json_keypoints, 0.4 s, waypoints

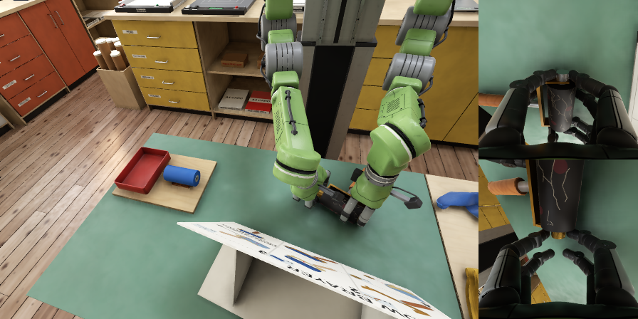R 457 -44 29, -43 25 -87, 77 -40 -50, 25, tips 19 -20 146, 18 21 147, -18 15 144, -18 -14 144. L 515 69 32, 0 0 -100, 85 -53 0, 16, tips 18 22 146, 18 -10 147, -18 -40 146, -18 36 146. Base. Camera 884 -123 603, -65 -20 -73, -21 97 -8
{"right": {"points": [508.3, -74.2, 132.8, 439.6, -34.9, 39.9, 474.2, -53.0, 17.5], "thumb": [18.9, -20.1, 146.1], "index": [18.4, 21.0, 146.6], "middle": [-18.4, 14.8, 144.5], "ring": [-18.4, -14.4, 144.3]}, "left": {"points": [514.4, 68.6, 151.8, 530.2, 59.1, 31.9, 499.4, 78.3, 31.8], "thumb": [18.1, 22.3, 145.9], "index": [18.4, -10.0, 146.7], "middle": [-18.4, -39.9, 146.2], "ring": [-18.4, 35.8, 146.2]}, "base": [0.0, 0.0, 0.000]}

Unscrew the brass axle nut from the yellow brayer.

{"right": {"points": [532.8, -89.7, 112.7, 444.6, -38.1, 45.9, 472.7, -52.4, 13.2], "thumb": [18.1, -20.8, 146.3], "index": [18.4, 21.7, 146.6], "middle": [-18.4, 20.3, 146.3], "ring": [-18.4, -19.9, 146.1]}, "left": {"points": [514.9, 68.5, 151.7, 523.8, 63.0, 31.7, 505.9, 74.1, 31.7], "thumb": [17.6, 10.3, 141.9], "index": [19.4, 6.1, 139.6], "middle": [-17.4, -19.9, 142.4], "ring": [-17.4, 17.6, 142.9]}, "base": [0.1, -0.1, 0.000]}
